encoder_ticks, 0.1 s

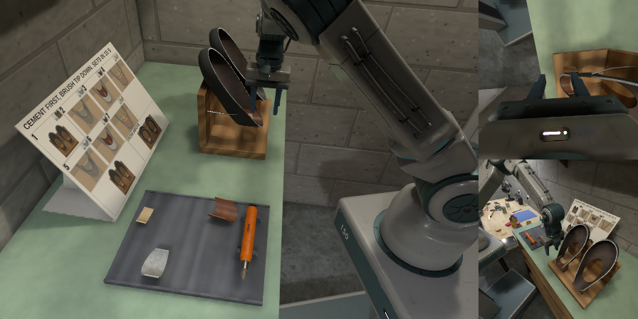R joints 20 46 -64 106 48 64 4, 268 -433 165, 1 6 -100, 95 -31 0, 50. Torso joints 555. Camera 501 311 665, -17 -73 -66, -98 19 4
2280,2571,1316,3252,2594,2777,2091,50,555

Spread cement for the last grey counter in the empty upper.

2222,2527,1304,3301,2575,2828,2118,50,554
